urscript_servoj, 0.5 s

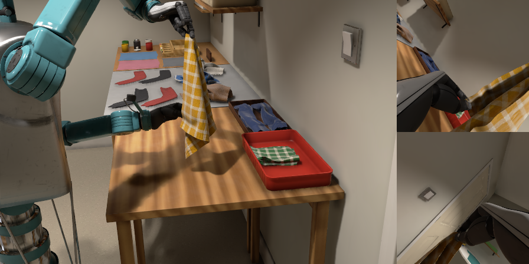R joints 149 -18 -143 79 106 -115 130, 495 -155 410, 12 -68 -72, 12 -71 69, 0, tips 15 41 125, 16 52 126, 6 45 63. L joints 20 -1 -46 95 -54 -23 151, 522 -115 172, 44 -90 7, -90 -44 -1, 0, tips 15 -39 126, 16 -53 126, 7 -44 63. Torso joints 294. Base. Camera -123 -1186 603, 49 79 -37, 84 -53 -3
servoj([2.5926, -0.3179, -2.4887, 1.3856, 1.8501, -2.0149, 2.2721]) # right
rq_move(255) # right
set_thumb([0.015, 0.041, 0.125]) # right
set_index([0.016, 0.052, 0.126]) # right
set_middle([0.006, 0.045, 0.063]) # right
servoj([0.3528, -0.0216, -0.7977, 1.6585, -0.9495, -0.4008, 2.6433]) # left
rq_move(255) # left
set_thumb([0.015, -0.039, 0.126]) # left
set_index([0.016, -0.053, 0.126]) # left
set_middle([0.007, -0.044, 0.063]) # left
set_torso([0.294])
set_base([0.000, 0.000, 0.0000])

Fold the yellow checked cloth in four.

servoj([2.6304, -0.1954, -2.3521, 1.5547, 1.7217, -1.9733, 2.2597]) # right
set_thumb([0.016, 0.054, 0.120]) # right
set_index([0.019, 0.039, 0.121]) # right
set_middle([0.007, 0.045, 0.063]) # right
servoj([0.4265, 0.1178, -0.8986, 1.8249, -0.7040, -0.6016, 2.4622]) # left
rq_move(254) # left
set_thumb([0.016, -0.054, 0.121]) # left
set_index([0.018, -0.040, 0.122]) # left
set_middle([0.007, -0.045, 0.063]) # left
set_base([0.000, 0.000, 0.0003])
